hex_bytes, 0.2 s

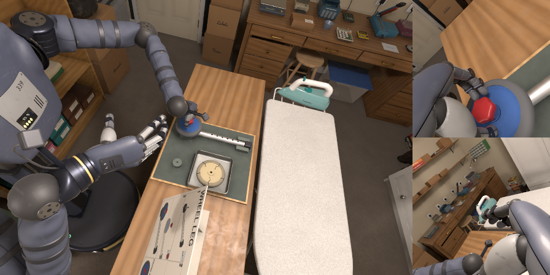R -112 398 295, 6 27 96, 100 -7 -4, 96, tips 15 -12 123, 21 106 124, 4 106 125, -13 107 122, -28 104 102. L 15 780 596, 0 100 0, -33 0 -94, 45, tips 15 -17 124, 24 -76 125, 6 -76 125, -10 -40 66, -21 -39 60. Camera 888, 10 83 54, 99 -11 0

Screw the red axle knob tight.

8008008008008008000008008008008008008008008008008008008008008008008028047FC80080080089D800800800800800800800800800800800800800800800
